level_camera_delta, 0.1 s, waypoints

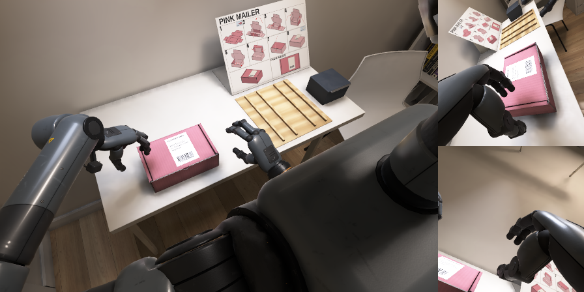R 42 546 414, -61 46 64, -18 -87 46, 50, tips 17 13 123, 27 80 125, 6 80 124, -13 40 67. L -243 573 374, -1 100 0, -64 -1 -77, 60, tips 17 -8 124, 27 -85 125, 6 -85 124, -13 -40 67. Base. Camera 1501, 0 81 59, 100 0 0

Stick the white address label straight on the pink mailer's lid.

R500501501499500500501t500500500i500500500m500500500r500500500 L460487493501498498501t500500500i500500500m500499501r500500500 B500500500
